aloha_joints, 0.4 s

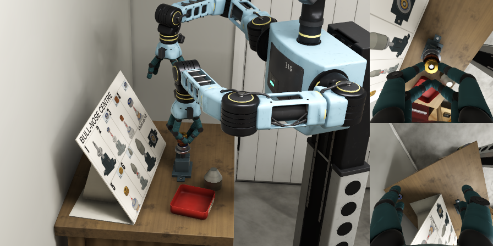R joints 77 96 -70 128 -84 95 82, 342 -377 200, 0 0 -100, -65 76 0, 112, tips 19 -66 131, 19 66 131, -19 66 131, -19 -66 131. L joints 91 -1 -95 89 -89 85 -91, 379 -99 136, 0 0 -100, -100 1 0, 19, tips 18 17 130, 19 -17 131, -19 -5 126, -19 6 127. Torso joints 752. Base. Camera 895 1344 1108, -29 -81 -52, -95 33 2
[1.588, -0.010, -1.655, 1.553, -1.560, 1.487, -1.590, 0.17, 0.018, 0.017, 0.130, 0.019, -0.017, 0.131, -0.019, -0.005, 0.126, -0.019, 0.006, 0.127, 1.352, 1.683, -1.217, 2.232, -1.468, 1.665, 1.424, 1.00, 0.019, -0.066, 0.131, 0.019, 0.066, 0.131, -0.019, 0.066, 0.131, -0.019, -0.066, 0.131, 0.752, 0.000, 0.000, 0.000]

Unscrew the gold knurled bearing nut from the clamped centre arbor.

[1.593, -0.045, -1.655, 1.564, -1.551, 1.487, -0.394, 0.04, 0.019, 0.002, 0.124, 0.019, 0.009, 0.119, -0.019, 0.008, 0.119, -0.019, -0.006, 0.120, 1.351, 1.682, -1.217, 2.231, -1.469, 1.665, 1.423, 1.00, 0.019, -0.066, 0.131, 0.019, 0.066, 0.131, -0.019, 0.066, 0.131, -0.019, -0.066, 0.131, 0.752, 0.000, 0.000, 0.000]
